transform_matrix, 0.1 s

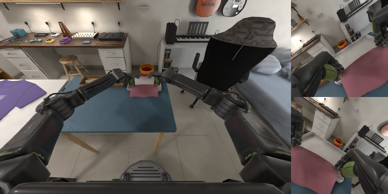R 661 -76 842, 14 15 -98, 99 5 15, 0, tips 15 39 126, 21 53 126, 4 50 126, -12 47 122, -28 49 109. L 659 97 841, 14 -15 -98, -98 8 -16, 0, tips 16 -37 126, 22 -51 126, 4 -52 126, -13 -47 122, -27 -48 109. Base. Head 0 49. Camera 102 2 1332, 66 0 -75, 0 -100 0
right matrix: -0.073 0.987 0.140 0.661 0.988 0.053 0.147 -0.076 0.138 0.149 -0.979 0.842; gripper: 0.000; thumb: 0.015 0.039 0.126; index: 0.021 0.053 0.126; middle: 0.004 0.050 0.126; ring: -0.012 0.047 0.122; little: -0.028 0.049 0.109
left matrix: -0.098 -0.985 0.143 0.659 -0.986 0.077 -0.146 0.097 0.132 -0.155 -0.979 0.841; gripper: 0.000; thumb: 0.016 -0.037 0.126; index: 0.022 -0.051 0.126; middle: 0.004 -0.052 0.126; ring: -0.013 -0.047 0.122; little: -0.027 -0.048 0.109
base: 0.000 0.000 0.000
head: 0.002 0.850

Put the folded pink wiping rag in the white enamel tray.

right matrix: -0.084 0.973 0.216 0.697 0.986 0.051 0.156 -0.075 0.141 0.226 -0.964 0.839; thumb: 0.016 0.054 0.121; index: 0.020 0.042 0.122; middle: 0.004 0.047 0.125
left matrix: -0.107 -0.972 0.210 0.696 -0.985 0.075 -0.154 0.098 0.134 -0.223 -0.966 0.839; thumb: 0.016 -0.058 0.119; index: 0.020 -0.041 0.122; middle: 0.005 -0.046 0.123; little: -0.027 -0.049 0.109
